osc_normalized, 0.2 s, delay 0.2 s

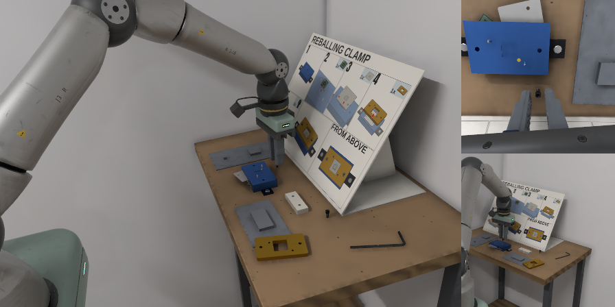R 597 280 29, 0 0 -100, -11 99 0, 17. Camera 332 -482 482, 17 86 -47, 96 -25 -11

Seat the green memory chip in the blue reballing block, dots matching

[-0.257, -0.054, 0.026, 0.004, -0.002, 0.044, 0.16]
